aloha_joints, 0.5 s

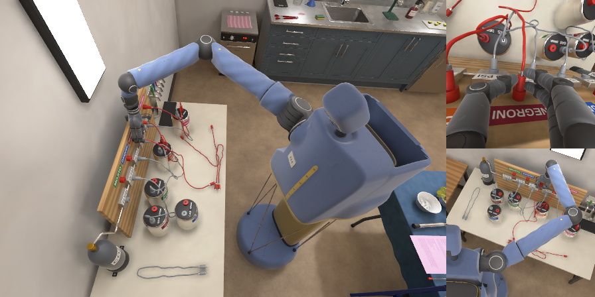R joints 110 59 -115 85 -76 20 40, 812 -530 395, 4 20 -98, 23 95 21, 9, tips 0 -16 176, 15 14 178, -15 17 178. Torso joints 814. Base. Camera 657 349 1460, -21 -53 -82, -95 29 6
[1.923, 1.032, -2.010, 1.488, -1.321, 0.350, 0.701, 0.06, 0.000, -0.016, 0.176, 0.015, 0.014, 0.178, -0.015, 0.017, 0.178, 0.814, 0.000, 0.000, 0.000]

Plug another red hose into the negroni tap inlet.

[1.922, 1.031, -2.009, 1.488, -1.322, 0.352, 0.700, 0.19, 0.000, -0.027, 0.176, 0.015, 0.025, 0.178, -0.015, 0.025, 0.178, 0.815, 0.000, 0.000, 0.000]
